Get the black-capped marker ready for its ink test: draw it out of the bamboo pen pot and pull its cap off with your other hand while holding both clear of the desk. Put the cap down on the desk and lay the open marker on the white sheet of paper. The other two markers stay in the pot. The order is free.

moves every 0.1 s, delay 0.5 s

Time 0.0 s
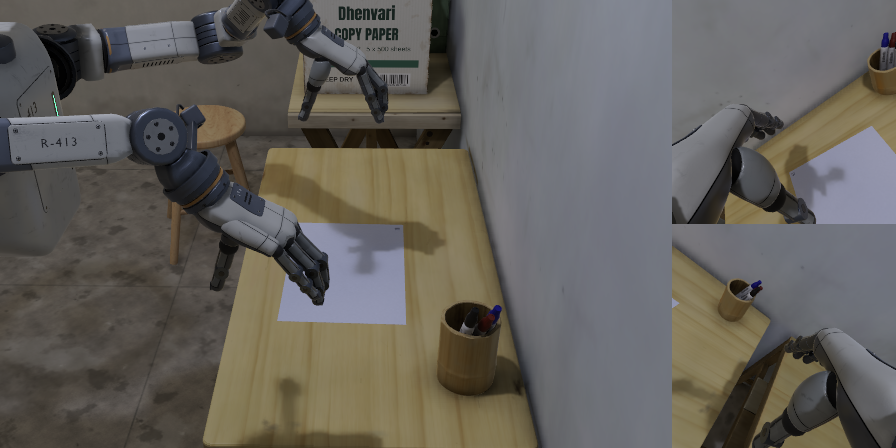C533 R477634425500600500600500496096t515488623i521606624m504606625r487607622l472604602e392576396 L499626523500600501400500503096t515512623i521394624m504394625r487393622l472396602e446612573

hold
Rm500498500
Ri498500500m500481499r500489501l500498501
Ri496500500m500456485r500458494l502476507
Ri495500500m502444462r502436467l506446496
Rm502458456r503448447l507438468
Ri498500500m502481468r502475456l504461454
Rl502488462
Rm500499493
Rm500500495r500501495l501501494
Rl500500498
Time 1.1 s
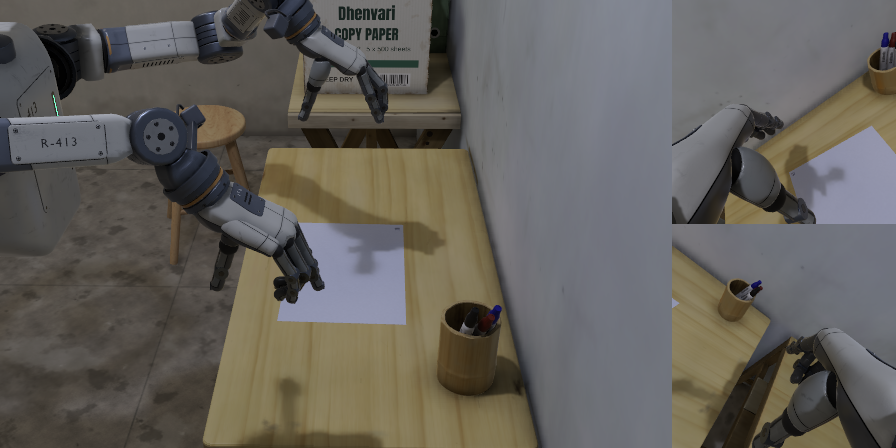C533 R477634425500600500600500496076t515488623i517605624m505553600r488551604l476564606e392576396 L499626523500600501400500503096t515512623i521394624m504394625r487393622l472396602e446612573

Li501500500r500511501l500502501
Li502500500m501500500r500542494l502524507
Lm502500500r502564467l506554496
Li502500500r503552448l507562468
Lr502525456l504539454
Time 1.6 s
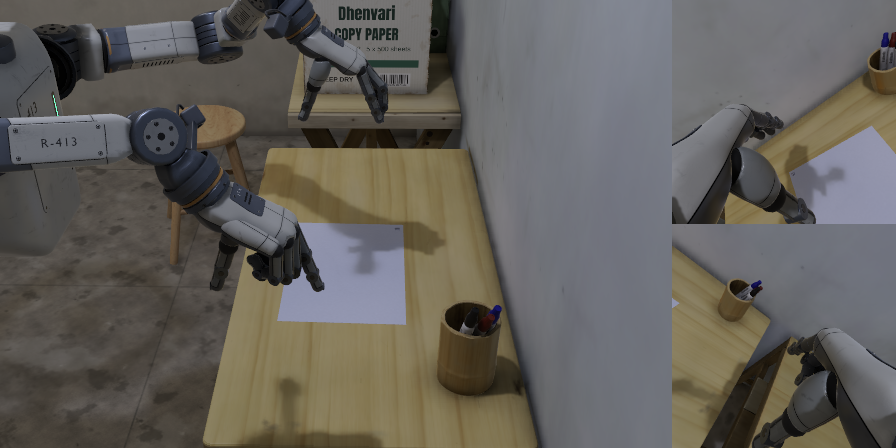C533 R477634425500600500600500496072t515488623i516605624m506544575r490540568l479539560e392576396 L499626523500600501400500503096t515512623i521394624m504394625r487393622l472396602e446612573

Ll502512462
Lr500500495
Rt500501500i500499500 Lr500499495l501499494
R502500499500499500500t500512501i499489501 Lr500500498l500500498
R506500498499498499500 Lr500500498
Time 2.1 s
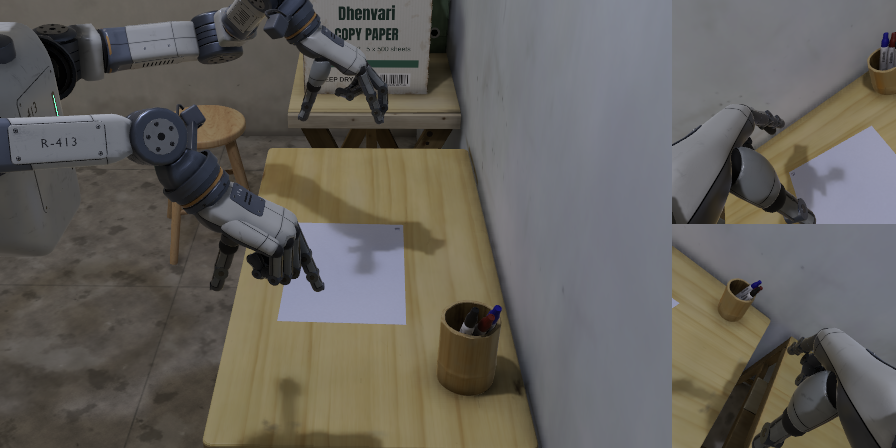C533 R477634424500600500600500496072t515488623i516605624m506544574r490540566l478539560e392576396 L499626523500600501400500503096t515512623i523395624m506394625r490460582l478458588e446612573

R510500497498497498500t500515501i500485501 Lr500500498
R513500496497496497500t500513500i500486500 Lr500500498
R510500496t500514500i500487500
Rt500513500i500488500
Rt500512500i500487500
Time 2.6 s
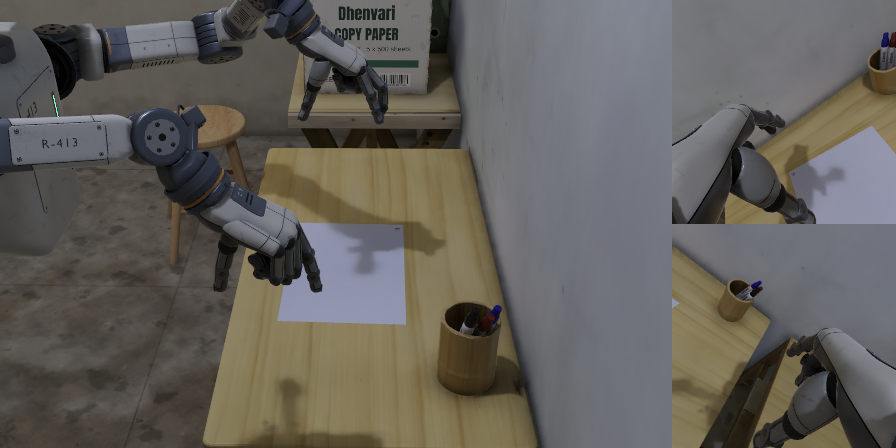C533 R478634424500600500600500497062t515494624i515599625m506544574r490540566l478539560e392576396 L499626523500600501400500503096t515512623i524395624m506394625r490460568l479461560e446612573

Rt500510500i500495500
Ri500495500 Lr500499500
Rt500502500i500497500
Rt500498500i500499500
R500499497t501508498i501490498m500500499r500500498l501500499
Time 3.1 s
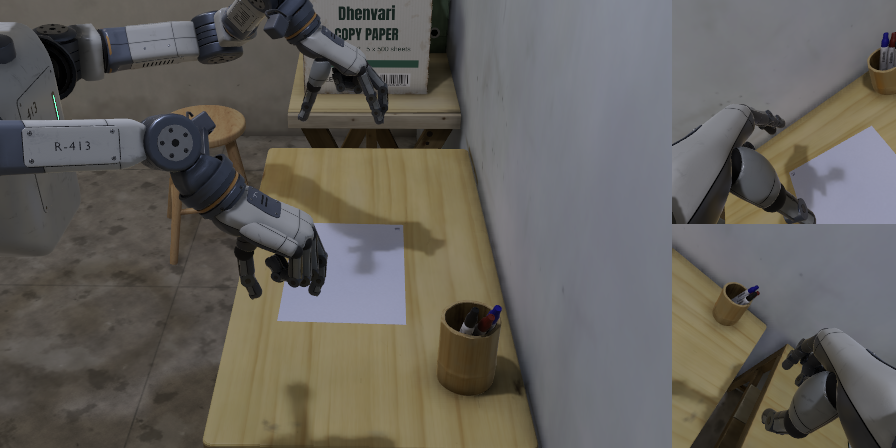C533 R482634423503600497600497501032t515514624i515579625m506544574r490540566l478539560e395575396 L499626523500600501400500503096t515512623i524395624m506394625r490460566l478461560e446612573

R501498492499500498500t500501500i500499500m500500501r500500499l501500500
R502498485499500497500t501509499i501491499m500500499r500500498l500500499
R502498477499501496500t499499501i499502501m500500501r500500501l500500501
R501498470499501495500t499498501i499503501e486513491
R500499466499501494500i499505501e485517490
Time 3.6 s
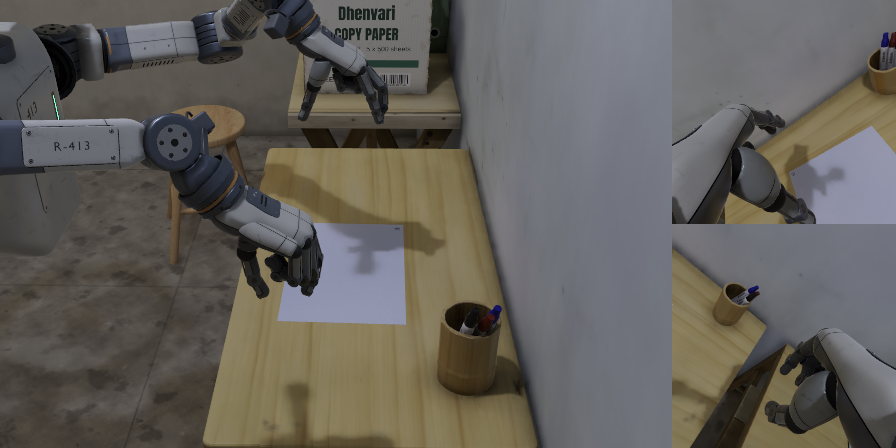C533 R482634422503600497600497501022t515521624i515572625m506543574r490540566l478539560e395575396 L499626523500600501400500503096t515512623i524395624m506394625r490460566l478461560e446612573

R500502463499501493500t500497500e484523488
R500508460498500493500e485528488
R501514461497499494500e488533489
R502519466497498494500e492537491
R504525471497497494500e496541493
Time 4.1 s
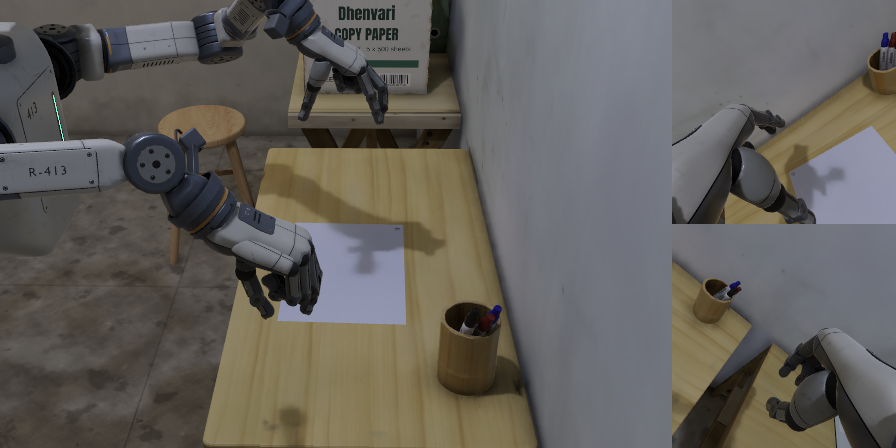C533 R483633411510599495600490500017t515525625i515570626m506543574r490540566l479539560e390580393 L499626523500600501400500503096t515512623i524395624m506394625r490460566l478461560e446612573

R508530480496495495500e501544496
R513535491495492495500e507547499
R519539502494490495500e513546503
R526535516493487495500e521542507
R531534527492485495500e528539511
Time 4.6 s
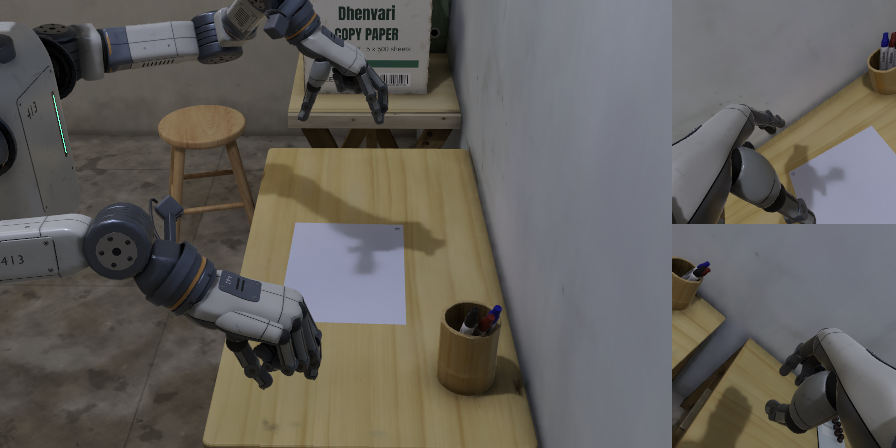C533 R484640391522597492598478503019t515523624i515571626m506543574r490540566l479539560e383597387 L499626523500600501400500503096t515512623i524395624m506394625r490460566l478461560e445612574

R536528537490483494500e532532514
R538521546489481494500e535526517
R539514554487480493500e537521520
R538507557486481491500e537516522
R535500559486481491500e536510523
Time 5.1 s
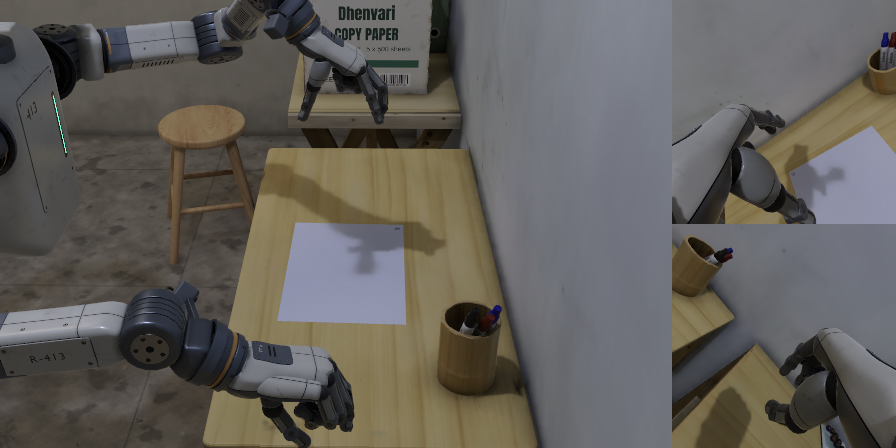C533 R495659391533594488593471524019t515523624i515571626m506543574r490540566l479539560e388622387 L499626523500600501400500503096t515512623i524395624m506394625r490460566l478461560e446612573

R531495557485482491500e534504522
R527491554486483490500e530500521
R523489550487484491500e527498520
R518488543488487492500e522497518
R514489535490490493500e517496515
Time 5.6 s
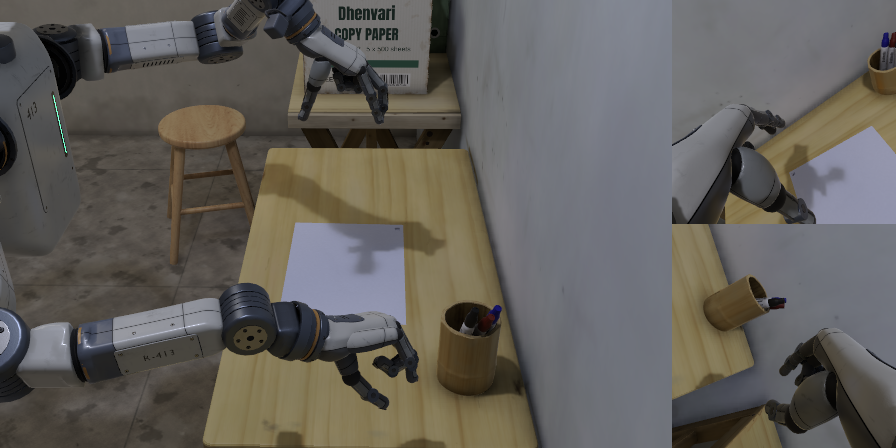C533 R516668419550585482573470562019t515523624i515571626m506543574r490540566l479539560e408636397 L499626523500600501400500503096t515512623i524395624m506394625r490460566l478461560e446612573

R510490527492492494500
R506493518495494496500
R502497509498497498500
hold
R500500500
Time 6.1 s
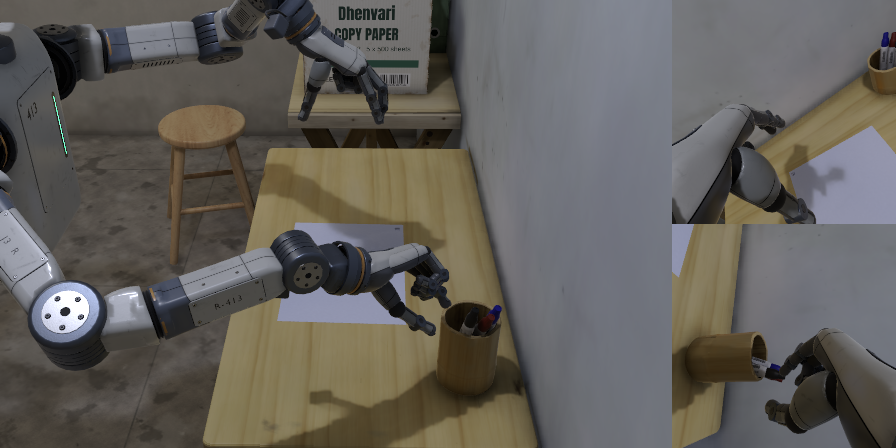C533 R530662446568570479547480586019t515523624i515571626m506543574r490540566l479539560e424636409 L499626523500600501400500503096t515512623i524395624m506394625r490460566l478461560e446612573

hold
hold
R504506497t500503500i500496499
R508512494t501507499i501492498m500500498r500500498l500500498
R511515493501500500500t500503500i500497500m500500499r500500499l500500499
R512515493t500499500i500502500m500501500
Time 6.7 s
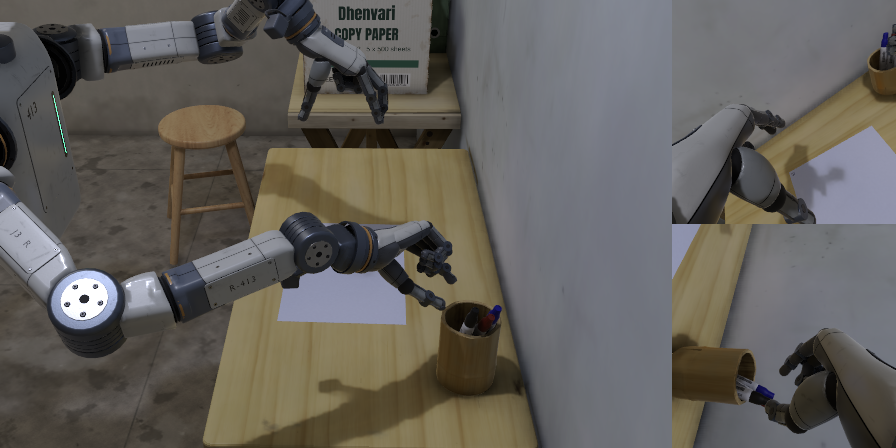C533 R532659453573565480539484590019t515523624i515571626m506543574r490540566l479539560e429635413 L499626523500600501400500503096t515512623i524395624m506394625r490460566l478461560e446612573

R512513494m500500501r500500501l500500501
R511511496
R510508497
R508507497l501500500
R505504499
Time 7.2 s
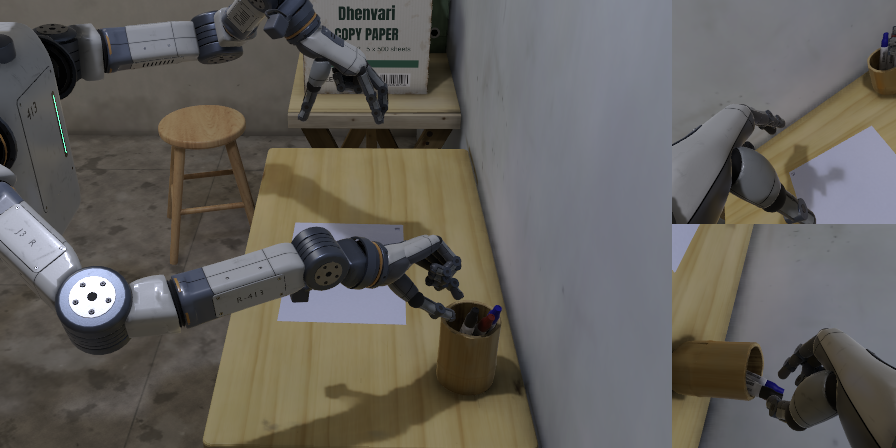C533 R536664450573565481539483590013t516527624i516566625m506543573r490540565l478539559e430635415 L499626523500600501400500503096t515512623i524395624m506394625r490460566l478461560e446612573

hold
hold
hold
Rt500504500i500497500
hold
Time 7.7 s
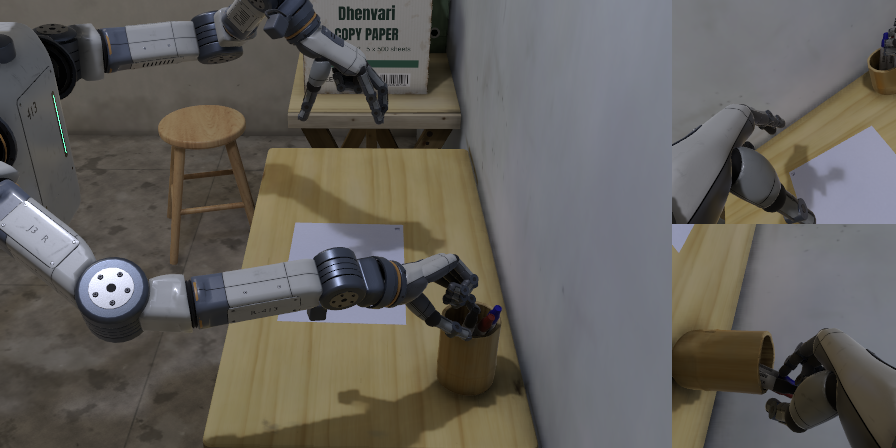C533 R541669448573565481539483590017t515524624i516569625m506543574r490540566l479539560e433636421 L499626523500600501400500503096t515512623i524395624m506394625r490460566l478461560e446612573

Rt500504500
Rt500504500i500497500
hold
Rt500503500i500497500
Rt500503500i500497500
Rt500503500i500497500
Rt500503500i500497500
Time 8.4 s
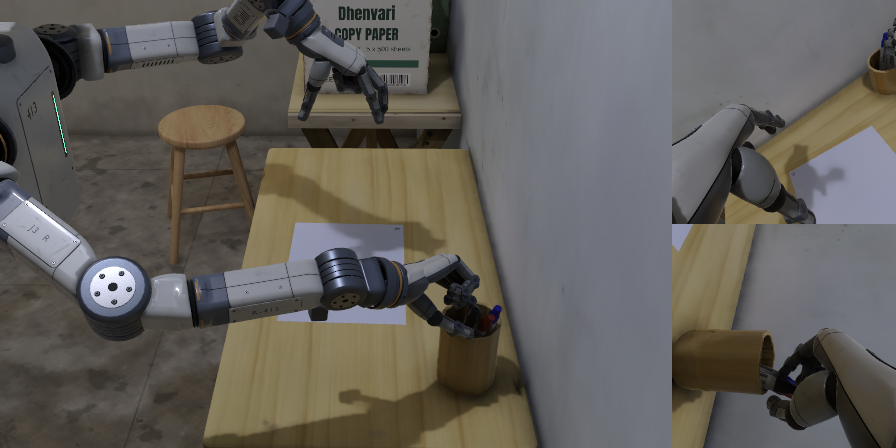C533 R541669449573565481539483590012t515528624i516567625m506543574r490540566l479539560e434636421 L499626523500600501400500503096t515512623i524395624m506394625r490460566l478461560e446612573

Rt500504500i500497500
Ri500496500
Rt500503499i500497499
Rt500510496i501490496m500500498r500500498l500500498
Rt501516494i502484494m500500497r500500497
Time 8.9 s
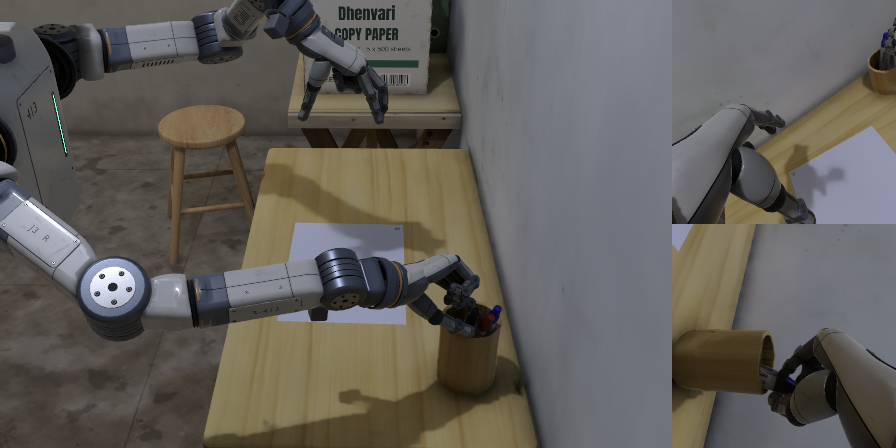C533 R541669449573565481539483590005t516533624i516563625m506543574r490540566l479539560e434636421 L499626523500600501400500503096t515512623i524395624m506394625r490460566l478461560e446612573

Rt502517494i503484494m500500497l501500497
Rm500500497r500500497
Rm500500497r500500497l501501497
Ri502484494m500500497
Rm500500497r500500497l500500498
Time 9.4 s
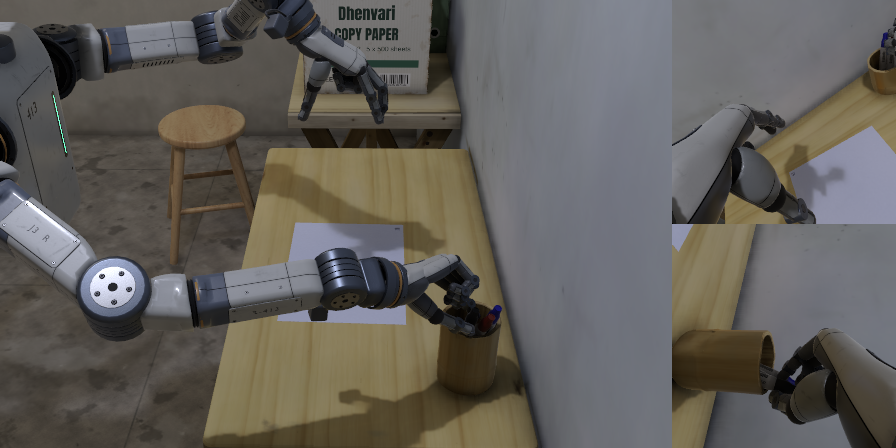C533 R541669449573565481539483590002t515535624i516560625m506543573r490540565l479539559e434636421 L499626523500600501400500503096t515512623i524395624m506394625r490460566l478461560e446612573

R500497499m500500497l500500498 L500502497498500501500t500489501i500515501m500512500
R501491497m500500497r500501497l500500498 L501504491495499501500
R502483496 L502508484491498502500t500487501i500513500m500512500
R502477495m500500497r500501498l500501498 L502511477487497504500t500488500i500510500m500512500
R502469493 L502514472484496505500t500487500i500512500m500512500
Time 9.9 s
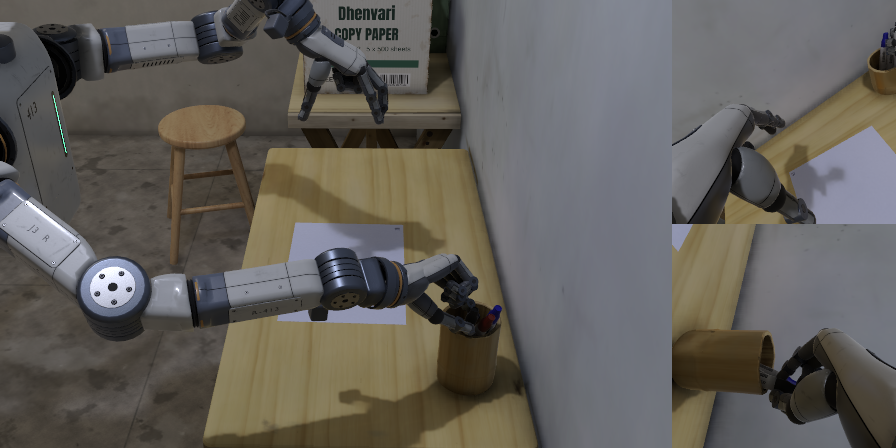C533 R541669449573565481539483590002t516535624i516560625m506544568r490540561l479540555e434636421 L499626523500600501400500503096t515512623i524395624m506394625r490460566l478461560e446612573

R503461491 L503515470483496505500t500488500i500512500m500512500
R503457490m500501499r500501499l500501499 L503515470482496505500t500489500i500511500m500512500
R501456490501500500500 L503516470482496505500t500490500i500505500m500507500
R490464493504498501500e494485486 L503516470482496504500t500497500i500503500m500505500
R472481500509495502500r499502499e481498474 L502515470483497504500t500497500i500501500m500503500
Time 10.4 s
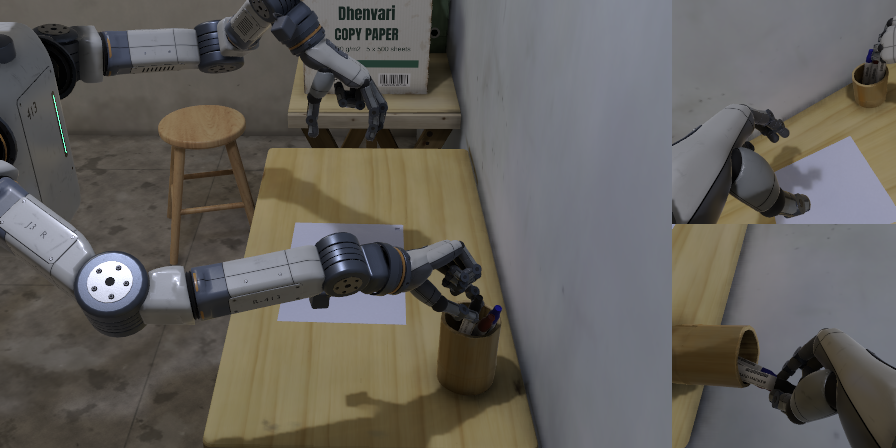C533 R542661447573565481539483590002t516535624i516560625m506544564r490541558l479540552e434633420 L500630514495599485400495500068t515495624i524414626m506411625r490460566l478461560e446616571

R459495504513493502500 L502516469483496505500t500499500i500502500m500502500
R456505505514492503500 L502517469482496505500t501490499i499506499m500505499r500500498l501500498
R456510505514492503500 L503517469482496504500t500497500i500502500m500502500r500500499l501500500
R457512505514493503500 L503516470483496504500t499500500i500499500m501500500
R458513505514493503500 L501518467484497505500t499504500r500500501l500500501
